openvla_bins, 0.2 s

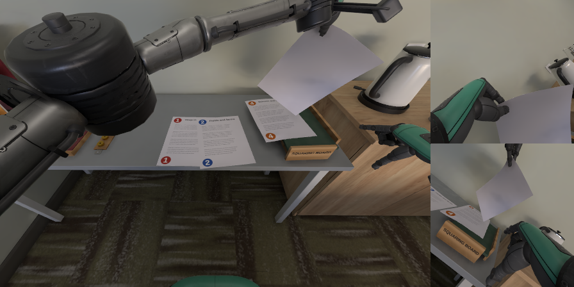R 448 6 459, -8 21 97, -13 -97 20, 72, tips 15 -12 123, 15 106 124, 6 44 75, -10 40 67, -21 39 60. L 286 -301 414, 40 6 92, -40 91 11, 0, tips 16 -40 125, 16 -52 126, 7 -45 63, -10 -43 56, -22 -42 51. Base. Head 0 36. Camera 483, 0 -69 -73

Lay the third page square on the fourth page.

128 128 128 128 128 128 191 128 128 128 128 128 128 128 128 128 128 128 128 128 128 128 118 158 126 128 122 119 0 128 128 128 128 128 128 128 128 128 128 128 128 128 128 128 128 128 128 128 128
